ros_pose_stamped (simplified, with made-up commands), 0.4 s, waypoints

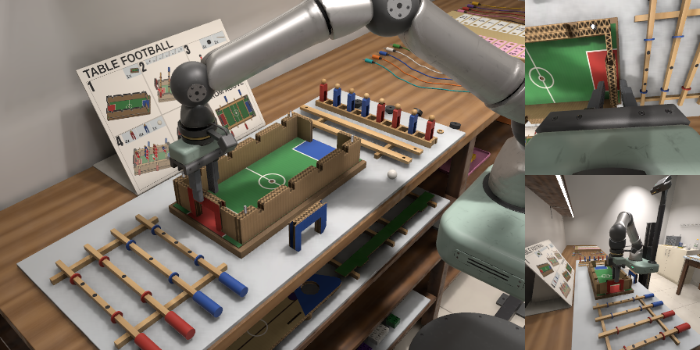R 482 480 108, 0 0 -100, 2 100 0, 28. Base. Camera -181 1008 715, 57 -59 -57, -74 -67 -4
pose: {position: {x: 0.4820, y: 0.4804, z: 0.1080}, orientation: {x: 0.012, y: 1.000, z: 0.002, w: 0.002}}
gripper: {position: 0.0278}
base: {forward: 0.0000, left: 0.0000, turn_left: 0.000}

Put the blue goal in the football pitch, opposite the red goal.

pose: {position: {x: 0.4434, y: 0.4583, z: 0.1603}, orientation: {x: -0.166, y: 0.986, z: 0.003, w: 0.002}}
gripper: {position: 0.0308}
base: {forward: 0.0000, left: 0.0001, turn_left: 0.000}
